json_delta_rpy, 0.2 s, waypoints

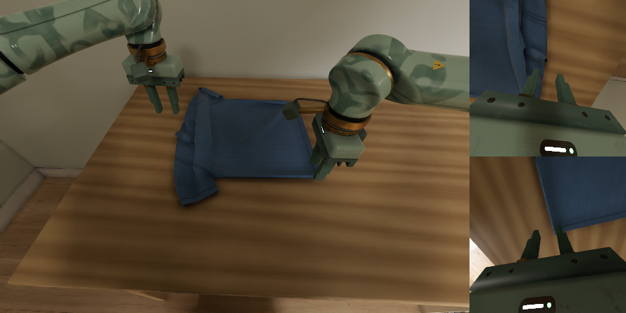R 485 -162 860, -1 0 -100, 100 1 -1, 32. L 621 194 903, 0 -1 -100, 7 100 -1, 34. Base. Head 3 50. Camera 220 4 1201, 64 3 -77, 5 -100 0

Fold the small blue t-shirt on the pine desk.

{"right": {"position": {"x": 15.9, "y": -4.3, "z": -7.7}, "rotation": {"roll": 0.0, "pitch": 0.0, "yaw": -0.3}}, "left": {"position": {"x": 22.5, "y": -13.9, "z": -29.8}, "rotation": {"roll": -0.2, "pitch": -0.1, "yaw": -1.3}}, "base": {"forward": 0.0, "left": 0.3, "turn_left": 0.0}, "head": {"pan": -0.2, "tilt": -0.1}}
